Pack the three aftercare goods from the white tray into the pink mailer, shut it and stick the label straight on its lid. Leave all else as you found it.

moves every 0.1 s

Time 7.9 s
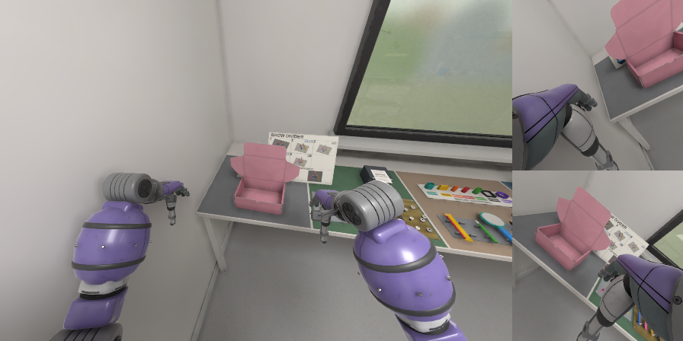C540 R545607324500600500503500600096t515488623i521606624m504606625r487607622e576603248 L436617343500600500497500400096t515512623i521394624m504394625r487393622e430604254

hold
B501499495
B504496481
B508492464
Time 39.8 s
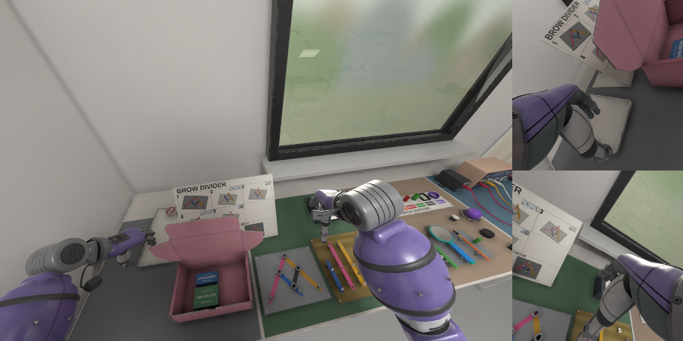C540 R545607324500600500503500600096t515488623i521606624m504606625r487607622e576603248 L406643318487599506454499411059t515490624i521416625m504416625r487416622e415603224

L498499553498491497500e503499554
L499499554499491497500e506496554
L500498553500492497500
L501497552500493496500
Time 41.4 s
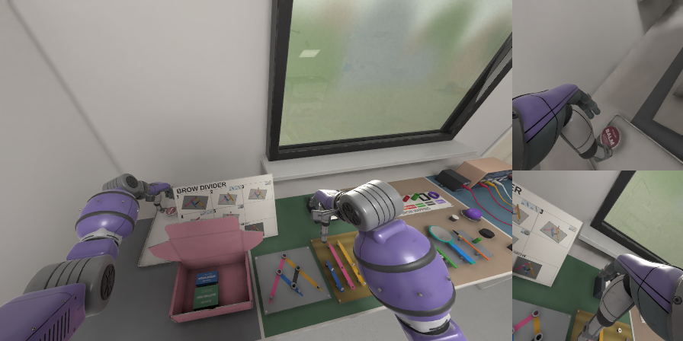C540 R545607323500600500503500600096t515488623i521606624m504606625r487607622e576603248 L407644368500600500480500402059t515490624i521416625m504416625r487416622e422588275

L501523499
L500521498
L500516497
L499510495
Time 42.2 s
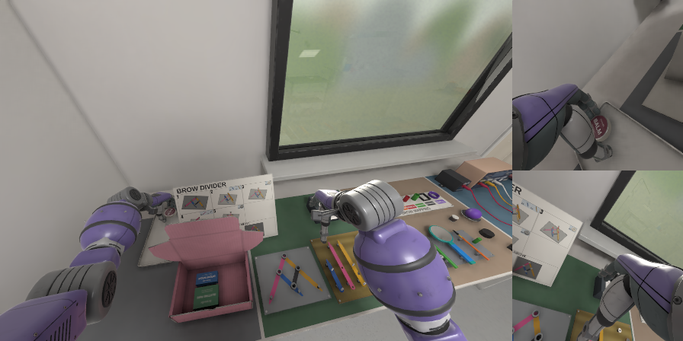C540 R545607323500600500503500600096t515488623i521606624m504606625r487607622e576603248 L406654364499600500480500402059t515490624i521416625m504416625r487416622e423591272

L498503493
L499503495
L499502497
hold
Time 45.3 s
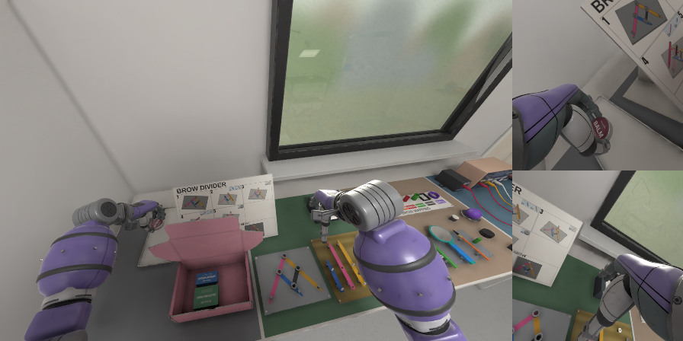C540 R545607323500600500503500600096t515488623i521606624m504606625r487607622e576603248 L407641341501600501480501402040t515481624i521426625m504426625r488431622e419602247

L504485449499501497500
L505486448498501497500
L506487449498502497500e501503457
L508487449498502497500
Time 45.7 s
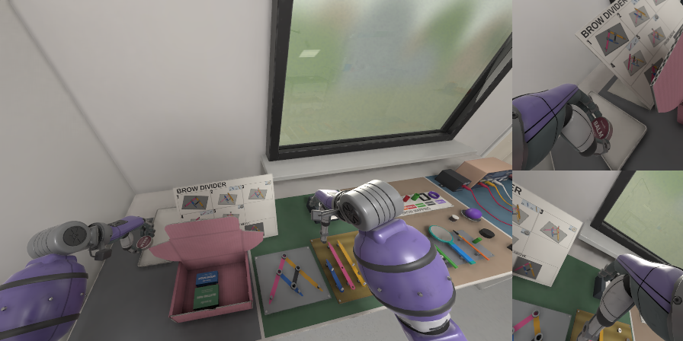C540 R545607323500600500503500600096t515488623i521606624m504606625r487607622e577603248 L409635321504600500479501402040t515481624i521426625m504426625r488431622e418605227

L510488450497503496500
L513489450495504495500
L518490453493505495500
L523492457492506494500e505496473
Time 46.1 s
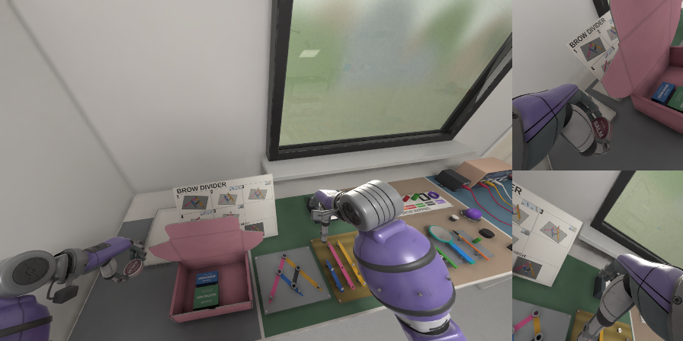C540 R545607324500600500503500600096t515488623i521606624m504606625r487607622e577603248 L415630298510599494473497404040t515481624i521426625m504426625r488431622e419603210

L531495464491507493500e506498483
L539498473489508492500e504500492
L546500485490508493500e505503502
L549503495492507495500e509506510
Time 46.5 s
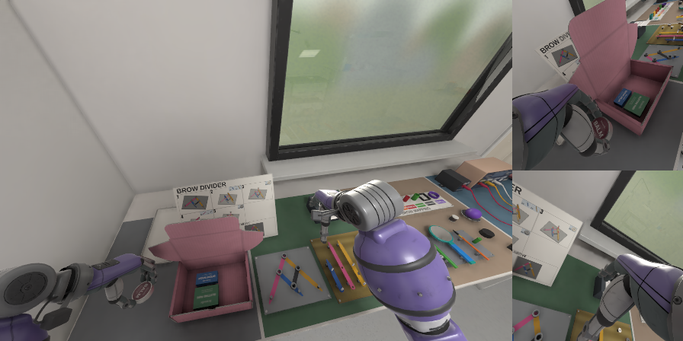C540 R545607323500600500503500600096t515488623i521606624m504606625r487607622e577603248 L431628285518596479462487408040t515481624i521426625m504426625r488431622e422603206

L551504503495504497500e514509513
L552504509498502500500e519511513
L552504512502499503500e525511510
L552503514506497505500e527509506
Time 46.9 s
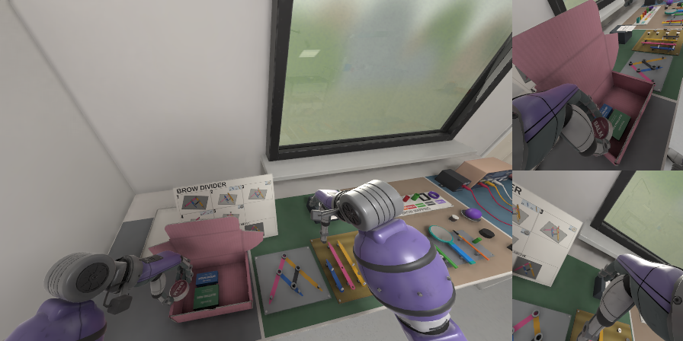C540 R545607324500600500503500600096t515488623i521606624m504606625r487607622e577603248 L451630287517595474459483410040t515481624i521426625m504426625r488431622e430607211

L550503513509495507500e519506502
L547502512511493508500e512504501
L541502511511492509500e507502502
L535501510511493508500e505501504
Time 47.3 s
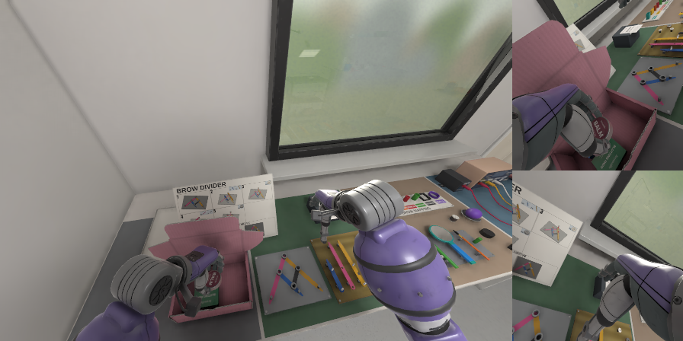C540 R545607323500600500503500600096t515488623i521606624m504606625r487607622e576603248 L473631294506599490470492405040t515481624i521426625m504426625r488431622e436609212

L524501506509495506500e503501503
L513500503506497504500e502501501
L506499501503498502500e500500501
L502500501
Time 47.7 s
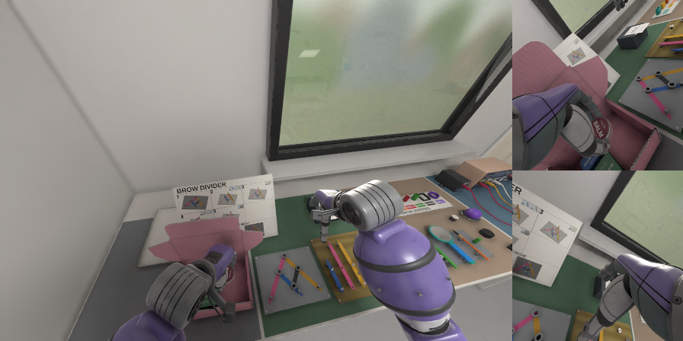C540 R545607324500600500503500600096t515488623i521606624m504606625r487607622e576603248 L480631296500600500475500403040t515481624i521426625m504426625r488431622e437610214

hold
hold
L499506499
L499514499
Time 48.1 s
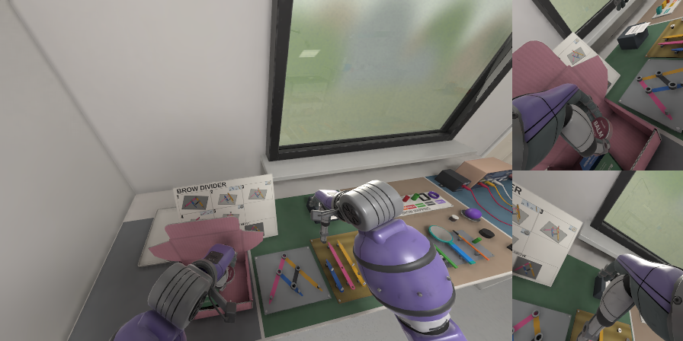C540 R545607324500600500503500600096t515488623i521606624m504606625r487607622e576603248 L480632296500600500476500403040t515481624i521426625m504426625r488431622e437610213

L500525500
L500532500
L500535500
L500534500
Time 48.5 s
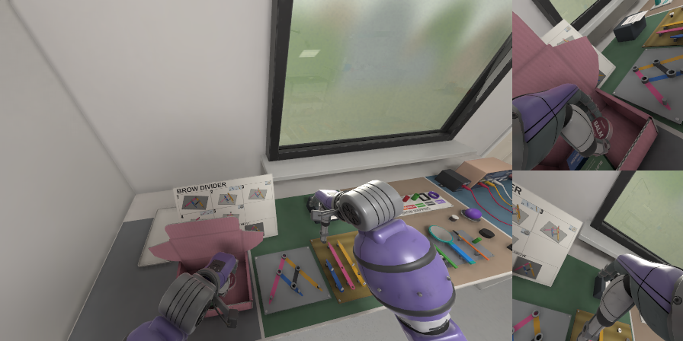C540 R545607324500600500503500600096t515488623i521606624m504606625r487607622e576603248 L480645296500600499476499403040t515481624i521426625m504426625r488431622e436609210

L500528500501500500500
L500520500
L500512499
L500506500t500492499i499505499m501503499
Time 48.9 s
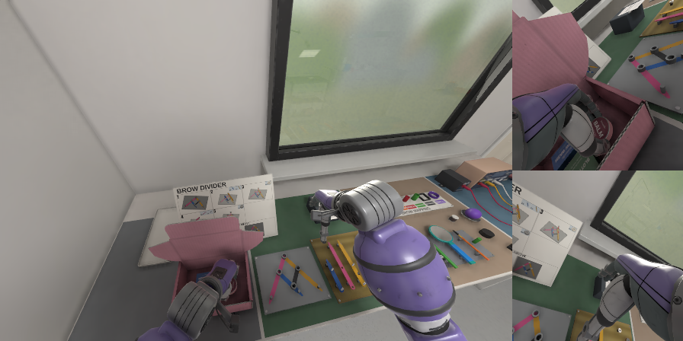C540 R545607324500600500503500600096t515488623i521606624m504606625r487607622e576603248 L480654296500600500476500403040t515481624i521426625m504426625r488431622e436608208

Lt500497500i500502500m500501500
Lt500501500i500499500m500499500r500499500
Lt500501500r500498500
Lt500502500i500498500m500498500r500497500
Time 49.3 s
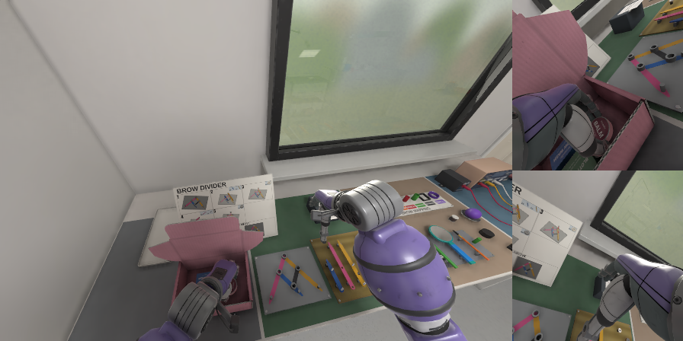C540 R545607324500600500503500600096t515488623i521606624m504606625r487607622e576603248 L480655296500600500476500403043t515483624i521425625m504425625r488430622e436608208

Lt500502500i500497500m500497500r500497500
Lt500504500i500496500m500496500r500496500
Lt500503500m500496500r500493500
Li500498500r500492500
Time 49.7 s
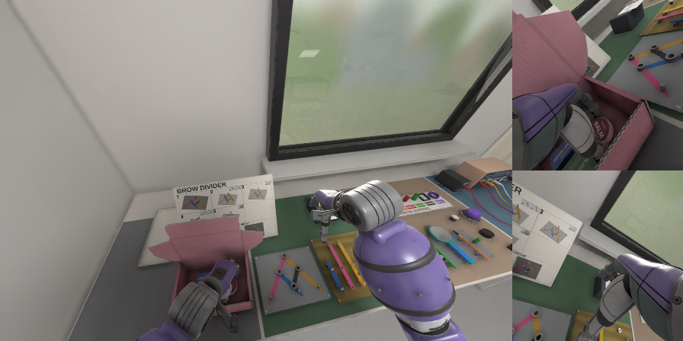C540 R545607324500600500503500600096t515488623i521606624m504606625r487607622e576603248 L480655296500600500476500403051t515486624i521421625m504420626r488424622e436608208

hold
Li500499500
hold
hold
L500495500
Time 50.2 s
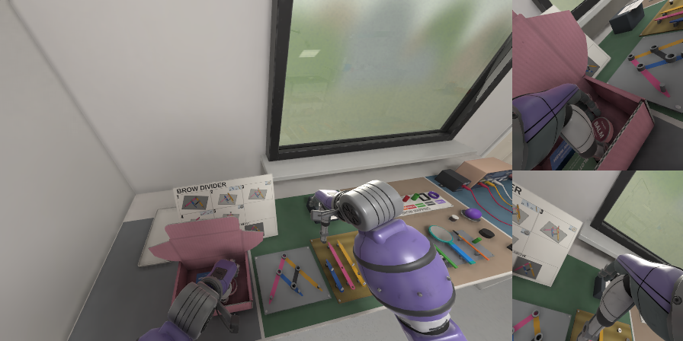C540 R545607324500600500503500600096t515488623i521606624m504606625r487607622e576603248 L480655296500600500476500403052t515487624i521420625m504419625r487420622e436608208

L500487499
L499474499
L499464499500499499500t500497500i500503500m500503500r500503500
L499456499500498497500i500501500m500501500r500505500
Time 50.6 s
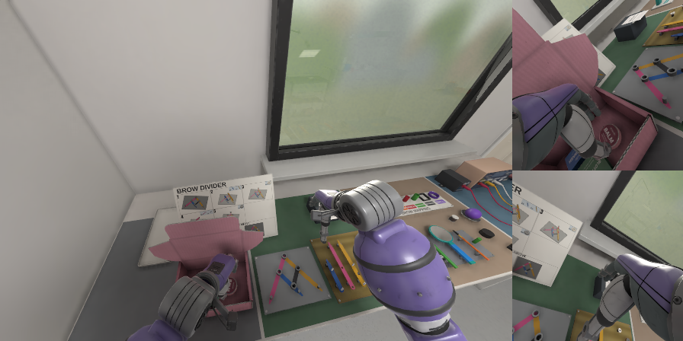C540 R545607324500600500503500600096t515488623i521606624m504606625r487607622e577603248 L480642296501600501477501403050t515485624i521421625m504421626r488421622e436608209

L498454498500497496500t500493500i499503500m500502500r500506500
L497464498500497496500t500496500i500504500m500505500
L497476498500497496500t500496500i500505500
L499489499t500499500i500501500m500501500r500501500
